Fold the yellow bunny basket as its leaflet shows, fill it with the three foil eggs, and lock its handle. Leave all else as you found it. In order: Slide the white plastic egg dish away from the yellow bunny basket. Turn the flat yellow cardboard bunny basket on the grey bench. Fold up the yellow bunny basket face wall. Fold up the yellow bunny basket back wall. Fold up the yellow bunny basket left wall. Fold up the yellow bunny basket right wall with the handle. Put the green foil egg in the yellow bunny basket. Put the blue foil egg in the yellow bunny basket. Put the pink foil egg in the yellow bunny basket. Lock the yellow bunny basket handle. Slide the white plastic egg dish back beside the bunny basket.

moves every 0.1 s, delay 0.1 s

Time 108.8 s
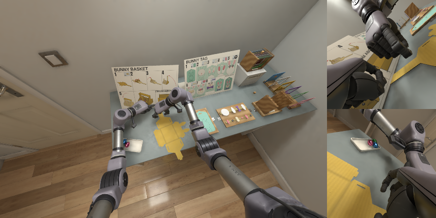C560 R496675340498600500403498477026t516518608i523575609m505543574r489540566l473538559e552638278 L472676354521589541426542447000t533422595i526394624m505460564r489463559l473464555e448641245

R500505499 L502500502
hold
hold
hold
L500501500500501499500
hold
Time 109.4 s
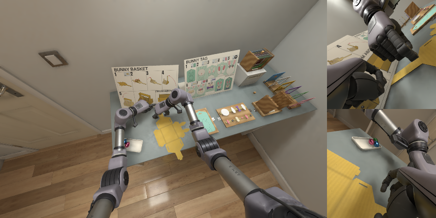C560 R497677339498600499403498478026t515518608i523575609m505543574r489540566l473538559e552638278 L473676355521589541426542447000t533422595i526394624m505460564r489463559l473464555e449640247

L499500500500500500500
R501500500
hold
hold
hold
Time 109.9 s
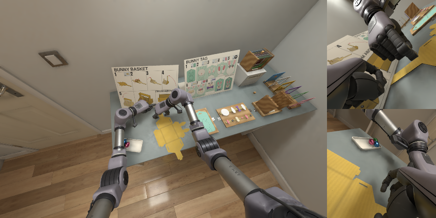C560 R497677339498600499403498478026t515518608i523575609m505543574r489540566l473538559e552638278 L473676355522589541426542448000t533422595i526394624m505460564r489463559l473464555e449640247

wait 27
R500505504 L500502503
R500511507 L500503506
R500513509 L500503508
R499513508 L500503507
R500512505
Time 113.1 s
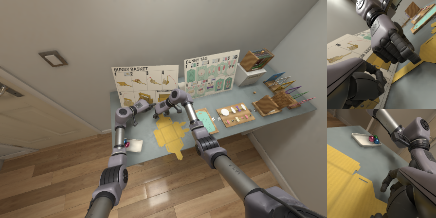C560 R497681342498600499403498478026t516518608i523575609m505543574r489540566l473538559e552636280 L473678357522589541426542448000t533422595i526394624m505460564r489463559l473464555e448637250

R500507502501501500500
R500504500
R500501499500500500500
R500500500
hold
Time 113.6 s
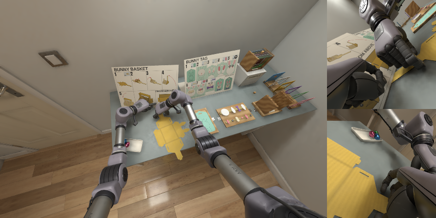C560 R497684343498600499402498478026t516518608i523575609m505543574r489540566l473538559e552636280 L473678358522589541426542448000t533422595i526394624m505460564r489463559l473464555e448637250

hold
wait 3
R500501500
R500503500
hold
hold
